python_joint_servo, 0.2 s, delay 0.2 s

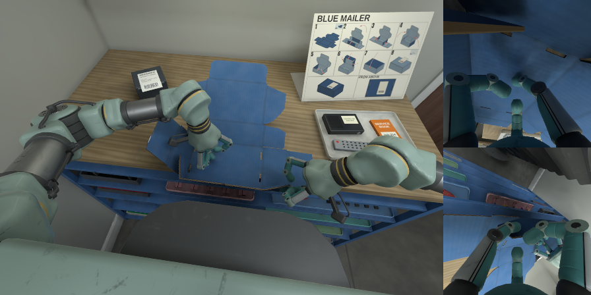R joints 57 61 -78 136 -123 65 146, 338 -132 914, 6 56 -83, 4 82 56, 10, tips 0 -1 147, 17 9 108, -17 10 108. L joints 63 32 -76 110 -142 105 90, 439 84 875, 0 -17 -98, 66 74 -13, 12, tips 0 -3 144, 16 -10 108, -17 -10 108. Torso joints 405. Base. Head 7 55. Camera 96 9 1429, 57 7 -82, 13 -99 0
right.servo_j([0.997, 1.064, -1.356, 2.366, -2.146, 1.140, 2.551])
right.gripper.move(0.010)
right.move_thumb(0.000, -0.001, 0.147)
right.move_index(0.017, 0.009, 0.108)
right.move_middle(-0.017, 0.010, 0.108)
left.servo_j([1.103, 0.559, -1.334, 1.923, -2.480, 1.826, 1.576])
left.gripper.move(0.012)
left.move_thumb(0.000, -0.003, 0.144)
left.move_index(0.016, -0.010, 0.108)
left.move_middle(-0.017, -0.010, 0.108)
torso.move(0.405)
base.move(0.000, 0.000, 0.000)
head.move(0.128, 0.959)

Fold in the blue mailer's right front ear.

right.servo_j([1.107, 0.866, -1.334, 2.173, -1.986, 1.275, 2.439])
right.move_thumb(0.000, 0.000, 0.146)
left.servo_j([1.095, 0.557, -1.336, 1.921, -2.482, 1.822, 1.577])
left.gripper.move(0.011)
left.move_thumb(0.000, 0.003, 0.149)
left.move_index(0.016, -0.009, 0.109)
left.move_middle(-0.016, -0.010, 0.108)
head.move(0.130, 0.958)
